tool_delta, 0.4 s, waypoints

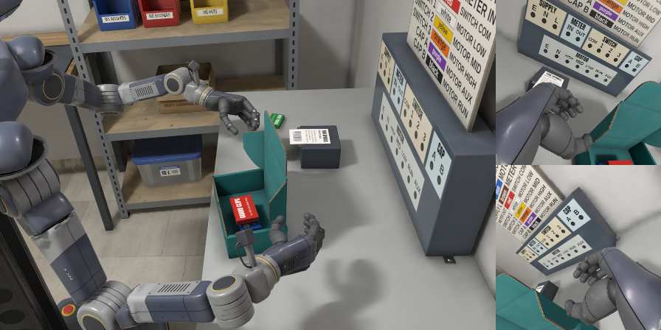R 66 648 656, 4 17 98, 100 -1 -4, 38, tips 15 20 124, 21 73 125, 4 73 125, -12 74 122, -27 76 109. L -38 652 1014, 35 44 -83, -92 1 -39, 38, tips 15 -20 124, 21 -73 125, 4 -73 125, -13 -74 122, -27 -76 109. Base. Camera 1614, -3 61 79, 100 4 0

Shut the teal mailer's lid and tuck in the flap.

R499500500500499500501t500500500i500500500m500501500r500500500l500501500 L506479506505532499501t500500500i500500500m500499500r500499500l500500500 B501500500
